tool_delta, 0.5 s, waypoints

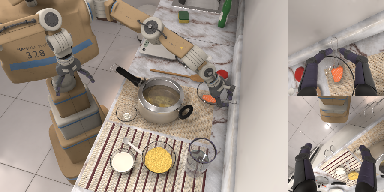R -282 735 619, 0 100 0, 88 0 48, 126, tips 0 -74 146, 0 74 147. L 374 834 616, 60 79 -8, -51 31 -80, 18, tips 0 18 146, 0 -17 146. Camera 919, 0 79 61, 100 0 0

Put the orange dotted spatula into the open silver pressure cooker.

R500500500500500500500 L500500500500500500482t500493500i500506500
